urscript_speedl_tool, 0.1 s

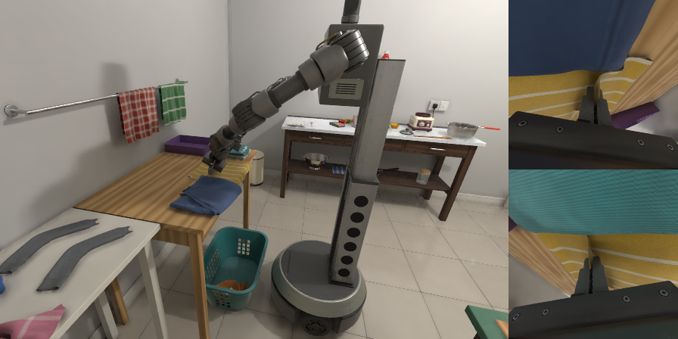R -171 573 1396, -50 81 -31, 87 46 -20, 2. L -219 573 1192, -31 81 50, -87 -46 20, 2. Base. Camera 714, 1 42 91, 100 -2 0

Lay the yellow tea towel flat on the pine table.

speedl(in_tool([0.000, 0.003, 0.009, 0.00, 0.00, 0.00]), a=5) # right
rq_move(255) # right
speedl(in_tool([0.004, -0.003, 0.009, 0.00, 0.00, 0.00]), a=5) # left
rq_move(255) # left
set_base([0.000, 0.000, 0.00])
